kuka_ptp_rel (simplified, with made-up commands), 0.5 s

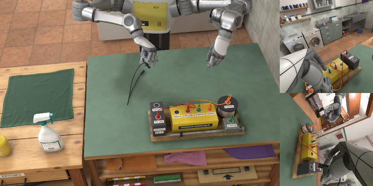R joints 109 45 -79 99 71 -50 18, 721 60 265, 53 -5 -85, 39 90 19, 0, tips 18 39 121, 21 61 123, 7 49 67, -11 46 61. L joints 103 81 -74 89 106 -66 41, 704 352 296, 1 -38 -93, -100 0 0, 11, tips 16 -31 122, 18 -70 124, 7 -47 80, -11 -43 71. Torso joints 559. Base. Camera 1958 244 1459, -66 -12 -74, -14 99 -4

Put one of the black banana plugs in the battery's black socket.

R: PTP_REL {A1 -0.83, A2 -9.37, A3 -4.22, A4 -14.41, A5 -5.33, A6 7.16, A7 -19.49}
L: PTP_REL {A1 -0.04, A2 0.07, A3 0.00, A4 0.10, A5 -0.01, A6 0.04, A7 0.02}
L: GRIP(10.6)
